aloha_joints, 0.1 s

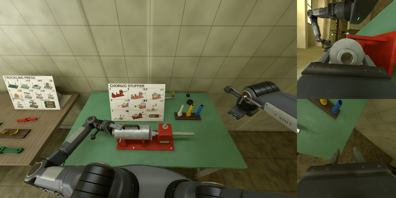R joints 91 7 90 105 130 -59 -29, 435 -387 293, 33 -29 -90, 62 -65 44, 44. L joints 90 93 81 99 -23 88 -5, 327 228 116, -18 -98 1, 0 -1 -100, 86. Torso joints 537. Base. Head 8 46. Camera 52 13 732, 69 10 -72, 15 -99 0
[1.563, 1.616, 1.413, 1.731, -0.400, 1.538, -0.079, 0.78, 1.592, 0.116, 1.570, 1.840, 2.273, -1.035, -0.514, 0.40, 0.537, 0.000, 0.000, 0.000, 0.147, 0.802]

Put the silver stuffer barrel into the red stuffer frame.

[1.566, 1.641, 1.410, 1.716, -0.413, 1.552, -0.087, 0.69, 1.594, 0.115, 1.571, 1.840, 2.274, -1.035, -0.515, 0.40, 0.537, 0.000, 0.000, 0.000, 0.146, 0.802]
